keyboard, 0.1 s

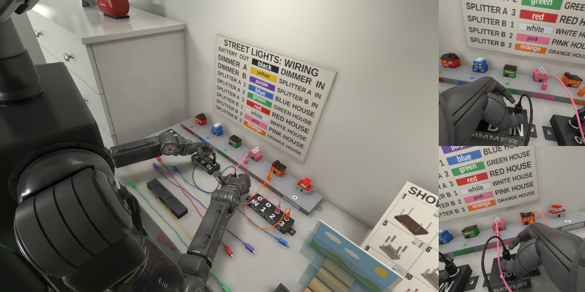R 92 652 640, -22 56 80, 94 -11 33, 14, tips 13 21 105, 13 58 106, 6 36 61, -9 34 53, -18 34 49. L 1 653 740, 70 67 -26, -37 2 -93, 15, tips 13 -20 104, 13 -58 105, 6 -37 60, -8 -33 54, -18 -33 49. Base. Camera 701, 3 62 79, 100 -5 0

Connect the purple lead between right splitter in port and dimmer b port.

R> r20 s3 L> a3 r15 w2 ring 0 0 1
